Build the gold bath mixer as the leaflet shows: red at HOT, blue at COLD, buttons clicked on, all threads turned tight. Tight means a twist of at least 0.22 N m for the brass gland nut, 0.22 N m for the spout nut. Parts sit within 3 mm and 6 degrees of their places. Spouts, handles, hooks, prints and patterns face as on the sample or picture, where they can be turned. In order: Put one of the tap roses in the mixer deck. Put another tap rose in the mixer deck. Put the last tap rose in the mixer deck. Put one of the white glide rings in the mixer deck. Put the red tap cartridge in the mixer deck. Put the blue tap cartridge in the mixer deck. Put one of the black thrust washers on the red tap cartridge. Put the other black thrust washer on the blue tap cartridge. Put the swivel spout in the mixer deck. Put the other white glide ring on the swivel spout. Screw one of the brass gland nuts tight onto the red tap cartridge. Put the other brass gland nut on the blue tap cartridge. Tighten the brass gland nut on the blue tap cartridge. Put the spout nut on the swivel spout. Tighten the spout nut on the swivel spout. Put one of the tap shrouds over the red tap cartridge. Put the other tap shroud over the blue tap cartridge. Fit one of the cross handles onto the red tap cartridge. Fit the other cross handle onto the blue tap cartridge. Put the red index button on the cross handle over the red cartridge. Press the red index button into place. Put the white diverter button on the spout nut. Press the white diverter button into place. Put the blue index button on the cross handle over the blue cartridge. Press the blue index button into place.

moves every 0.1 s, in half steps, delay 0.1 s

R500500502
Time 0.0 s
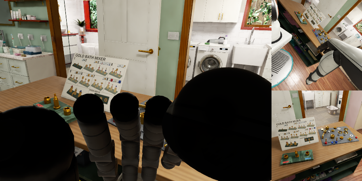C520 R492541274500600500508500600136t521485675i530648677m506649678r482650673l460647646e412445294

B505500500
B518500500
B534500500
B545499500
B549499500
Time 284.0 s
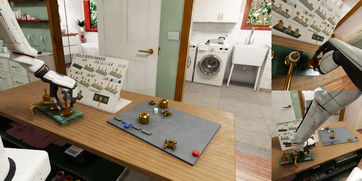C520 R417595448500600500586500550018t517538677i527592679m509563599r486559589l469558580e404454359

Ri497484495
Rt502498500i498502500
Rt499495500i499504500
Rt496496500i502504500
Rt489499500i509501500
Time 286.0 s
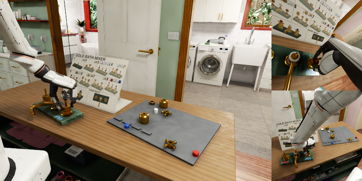C520 R417595448500600500586500550018t519538677i525593679m509563599r486559589l469558580e404454359

Rt503499500i496501500
Rt500496500i499503500
Ri501504500
Rt493498500i507502500
Rt484502500i514498500
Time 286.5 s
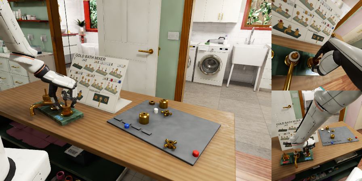C520 R417595448500600500586500550024t520534677i524597679m509563599r486559589l469558580e404454359

Rt480508500i519492500
Rt483511499i516490499
Rt493511499i506489499
Rt505513500i497488498
Rt511515499i491485496
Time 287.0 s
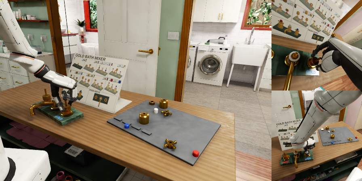C520 R417595448500600500586500550005t499547676i544585678m509563599r486559589l469558580e404454359

Rt514510500
Rt514509499i492488496
Rt515509499i492488496
Rt514510498i491488496
Rt516511497i491488495
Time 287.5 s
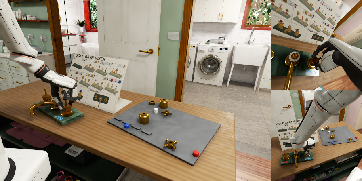C520 R417594448500600500586500550010t505544677i538587679m509563599r486559589l469558580e404454359

Rt516512496i490488494
Rt516513496i490487495
Rt515515495i492485495
Rt513517495i495484495
Rt504500500i496500500
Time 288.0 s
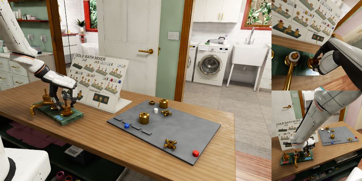C520 R417595448500600500586500550018t521538677i524593679m509563599r486559589l469558580e404454359

Rt501497500i498503500
Rt499496500i499504500
Rt496497499i503503499
Rt488500500i511500500
Rt481506500i518494500
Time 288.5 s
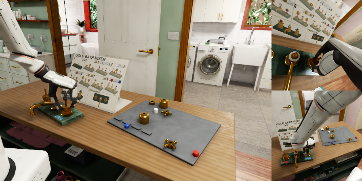C520 R417595448500600500586500550024t516534676i527597678m509563599r486559589l469558580e404454359

Rt481510500i518490500
Rt489511499i510490499
Rt500512499i500489498
Rt509514499i493486497
Rt512514499i491484496
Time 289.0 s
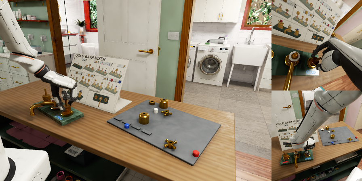C520 R417595448500600500586500550005t500548676i543584678m509563599r486559589l469558580e404454359

Rt514509500i493488497
Rt514509499i492489496
Rt515509498
Rt516510498i491489495
Rt517511497i490488495
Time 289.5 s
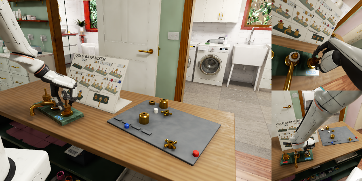C520 R417594448500600500586500550010t505543677i538588679m509563599r486559589l469558580e404454359

Rt517512496i489488495
Rt516514496i491486495
Rt514516495i494484495
Rt511517495i496484495
Rt503499499i497501499
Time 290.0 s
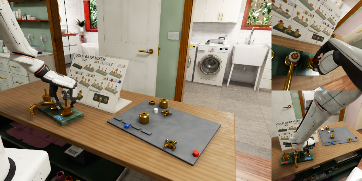C520 R417595448500600500586500551018t521538677i523593679m509563599r486559589l469558580e404454359

Rt501496500i499504500
Rt498496500i501504500
R500500498t492498500i508501500
Rt483503500i515497500
Rt480509500i519492500
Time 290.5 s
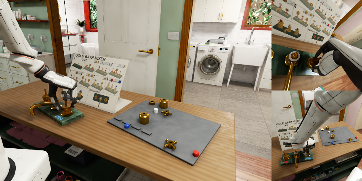C520 R417595448500600500586500550023t512535676i531596679m509563599r486559589l469558580e404454359

R502498498t485511500i514490500
Rt496511500i505489499
Rt506513499i495487497
Rt511515499i491485496
Rt514510500i492488497
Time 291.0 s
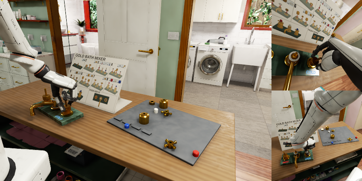C520 R417595448500600500586500550004t500548677i542584678m509563599r486559589l469558580e404454359

Rt514509499i493488496
Rt515509498i492489495
Rt515509497i491489495
Rt516510497i490489495
Rt517511497i490489495
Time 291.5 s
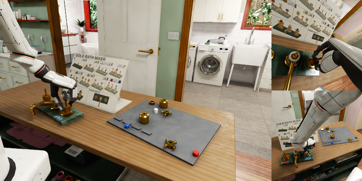C520 R417595448500600500586500551011t507543676i536588679m509563599r486559589l469558580e404454359

Rt517513496i491488495
Rt516515496i492486496
Rt514516496i494485496
Rt508515496i497486496
Rt506507498i499494498
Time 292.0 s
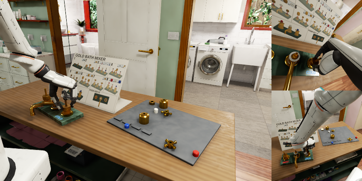C520 R417594449500600501586500551017t517539676i523592679m509563599r486559589l469558580e405454359

Rt505498500i499503500
Rt505495500i499506500
hold
hold
hold
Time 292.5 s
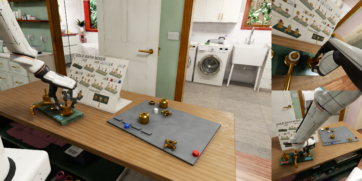C520 R417595448500600500586500550025t522533676i522598678m509563599r486559589l469558580e404454359

hold
Rm500500501
Rt499501501m500499505r500499504l501498503
Ri499501500m500498506r500498505l501498504
Rt500502500i500497500m499499504l501498504
R500500498t500506500i500494500
R500502498t500506500i500493500m500501501
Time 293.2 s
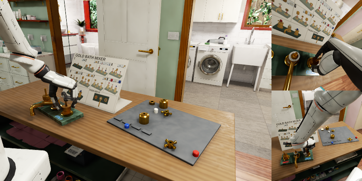C520 R417595448500600500586500550021t521536677i522596679m509561605r486557593l470555584e404454359

Rt500501500i500497500
R502502498t501511497i501488496m500501499r500500499l500500499
Rt502523493i503476492m500500495r500500496l501501496
Rt503534489i505467488
Rm500500495r500500496l501501496
